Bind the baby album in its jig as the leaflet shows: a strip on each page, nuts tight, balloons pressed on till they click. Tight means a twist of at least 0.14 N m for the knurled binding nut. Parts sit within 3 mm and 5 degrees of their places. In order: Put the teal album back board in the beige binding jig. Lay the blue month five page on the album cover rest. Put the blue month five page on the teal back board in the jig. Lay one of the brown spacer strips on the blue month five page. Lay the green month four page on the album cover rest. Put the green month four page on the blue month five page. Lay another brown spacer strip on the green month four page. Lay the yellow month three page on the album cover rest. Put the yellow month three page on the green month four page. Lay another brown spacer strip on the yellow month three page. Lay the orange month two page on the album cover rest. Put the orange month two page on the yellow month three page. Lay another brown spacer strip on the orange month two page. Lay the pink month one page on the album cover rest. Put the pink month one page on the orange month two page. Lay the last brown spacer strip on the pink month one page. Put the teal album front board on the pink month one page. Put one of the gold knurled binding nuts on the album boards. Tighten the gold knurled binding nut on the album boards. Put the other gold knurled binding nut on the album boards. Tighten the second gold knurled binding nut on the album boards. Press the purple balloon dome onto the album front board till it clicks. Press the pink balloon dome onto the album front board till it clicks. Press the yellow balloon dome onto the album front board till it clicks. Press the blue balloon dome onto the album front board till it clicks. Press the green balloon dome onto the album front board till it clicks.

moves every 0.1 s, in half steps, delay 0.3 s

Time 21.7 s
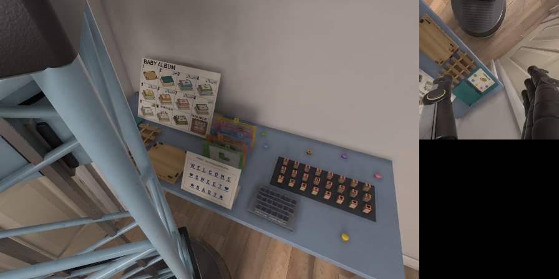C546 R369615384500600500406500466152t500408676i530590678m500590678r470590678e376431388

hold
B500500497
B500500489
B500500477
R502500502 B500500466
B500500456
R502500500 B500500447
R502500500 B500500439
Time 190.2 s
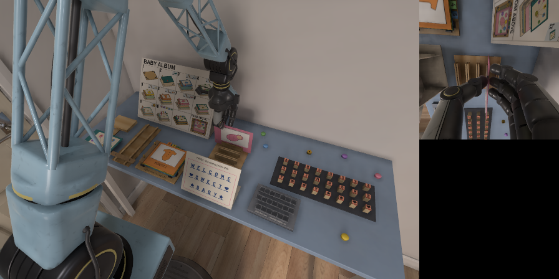C546 R507646415503600507543493590000t500487676i530509678m500509678r470509679e467494340

Rt500523487i500487493m500484494r500485493
Rt500522488m500486494
R498496498502500498500t500520489i500488495m500487495
R498482498513500494500t500516492i500491496m500490496r500489495
R497466495526500487500t500513494i500493497m500491497r500491496
R490452497530500486500t500511495i500494498m500492497r500492497
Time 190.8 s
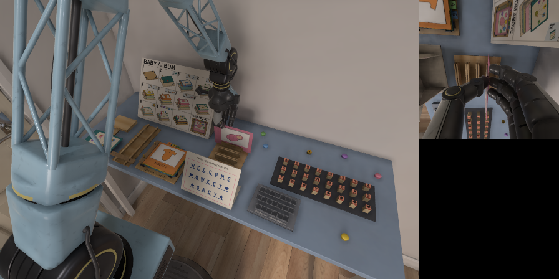C546 R507646415503600507543492590000t500489675i530507677m500508678r470507678e467494340

R484446502528500488500t500510496i500495498m500493497r500493497
R470446514519500491500t500508496r500494498
R451450521511500495500t500508497i500495498m500494498r500495498
R429470535t500507497e461488491
R411490542i500496498r500496498e464498509
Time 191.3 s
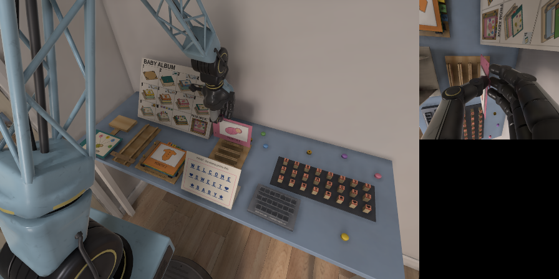C546 R503634416514595529541468585000t500488675i530508678m500508678r470507678e459484325

R401500545498500500500e469502518
R393500546t500507497e469504522
R389502543496500501500r500496499e462506525
R384504538494500503500e458510529
R381506532491500505500i500497499
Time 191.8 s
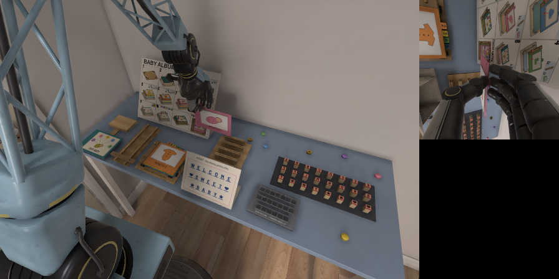C546 R479630427514594530540466585000t500488675i530508678m500508679r470507678e449483327

R379504528489500505500
R377506526487500506500
R377506526487500506500
R380506524489500507500
R380508524489498507500
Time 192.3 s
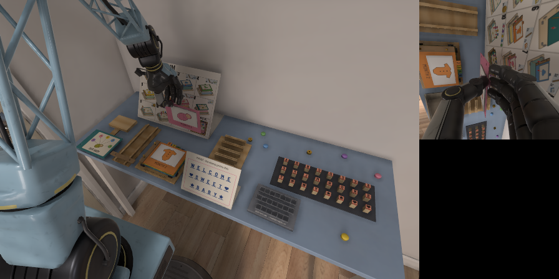C546 R447632435511597522542476588000t500488675i530508678m500508679r470507678e438486335

R377508526487498508500
R377508526487500508500
R385512531485500508500
R392516536483500510500
R411526548478500511500e471562579
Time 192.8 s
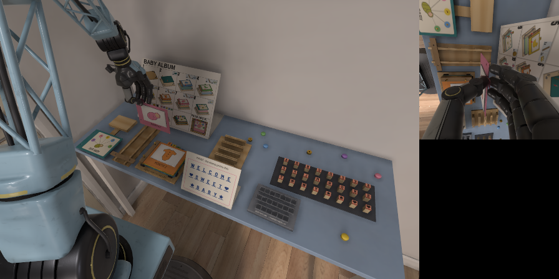C546 R414634442505599510543489590000t500488675i530508678m500508679r470507678e428493346

R426532554474500515500e472578589
R442534557472500514500e478588590
R460534555474500515500e491590583
R475534551476500513500e503590579
R479534550478500513500
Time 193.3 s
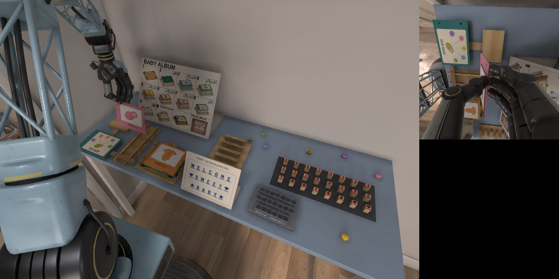C546 R390640454495599488543513590000t500488675i530508678m500508679r470507678e420511367

R479534550478500513500
R482532546478500511500e486604561
R484532542481500509500e480604554
R481532538483500510500e489608551
R490538531487502508500
